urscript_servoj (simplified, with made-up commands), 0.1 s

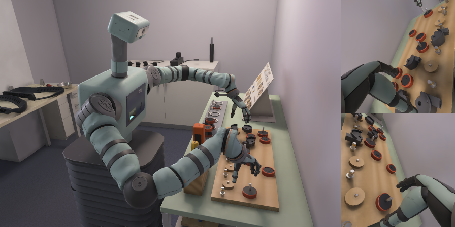R joints 55 47 -39 100 83 -80 33, 554 -128 104, 0 0 -100, 75 66 0, 74, tips 12 -4 105, 20 83 106, 5 82 105. L joints 38 79 -30 105 100 -61 13, 514 332 114, 1 0 -100, -83 56 -1, 80, tips 12 7 104, 20 -86 105, 5 -86 105. Torso joints 226. Base. Camera 540 -873 661, -28 87 -40, 96 29 -5
right: servoj([0.9673, 0.8171, -0.6805, 1.7439, 1.4481, -1.3977, 0.5779])
right: rq_move(22)
right: set_thumb([0.012, -0.004, 0.105])
right: set_index([0.020, 0.083, 0.106])
right: set_middle([0.005, 0.082, 0.105])
left: servoj([0.6550, 1.3773, -0.5285, 1.8284, 1.7435, -1.0626, 0.2222])
left: rq_move(2)
left: set_thumb([0.012, 0.007, 0.104])
left: set_index([0.020, -0.086, 0.105])
left: set_middle([0.005, -0.086, 0.105])
set_torso([0.226])
set_base([0.000, 0.000, 0.0000])

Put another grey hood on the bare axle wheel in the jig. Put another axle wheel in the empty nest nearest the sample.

right: servoj([0.9759, 0.7845, -0.6850, 1.6864, 1.4440, -1.3709, 0.5113])
right: rq_move(21)
right: set_middle([0.005, 0.083, 0.105])
left: servoj([0.7725, 1.2393, -0.5796, 1.7667, 1.8686, -1.1861, 0.0045])
left: rq_move(0)
left: set_thumb([0.012, 0.007, 0.105])
set_base([0.000, 0.000, 0.0001])
